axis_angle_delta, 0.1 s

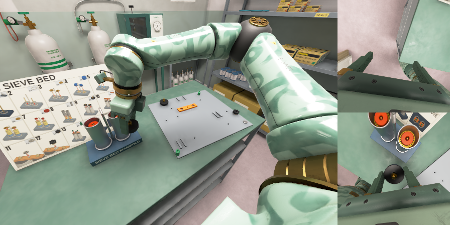R 471 -99 172, 13 15 -98, 74 -67 0, 53. L 410 406 232, 0 0 -100, 0 -100 0, 110. Base. Head -34 40. Camera 163 -48 459, 63 -43 -65, -56 -83 0

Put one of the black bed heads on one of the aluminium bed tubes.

right position: 1.5 5.1 1.6; rotation: 0.59 -0.36 -0.72 0.7; gripper: 4.3
left position: 0.0 0.0 0.0; rotation: -0.62 -0.76 -0.21 0.1
base: 0.0 0.0 0.0
head: 0.1 0.0
